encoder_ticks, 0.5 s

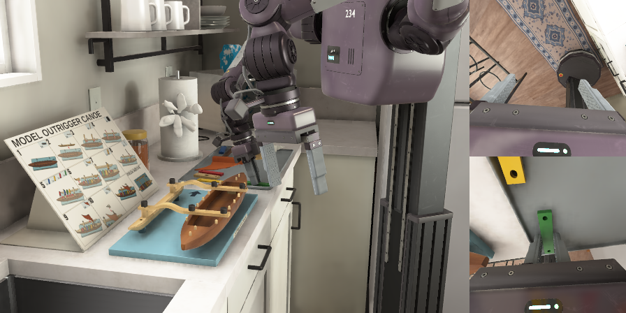R joints 86 86 -130 118 -57 -2 -23, 214 -334 21, -25 21 -95, -65 -76 1, 19. L joints 131 50 -142 105 -80 22 144, 426 348 233, -18 12 -98, 19 -97 -16, 110. Torso joints 896. Base. Camera 803 1086 487, -33 -91 -25, -94 34 0
3027,3031,566,3391,1394,2022,1781,19,3539,2615,437,3237,1143,2301,3692,110,896,0,0,2048

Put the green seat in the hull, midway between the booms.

3053,3071,597,3428,1332,2025,1790,0,3539,2616,437,3239,1142,2300,3692,110,896,0,0,2048
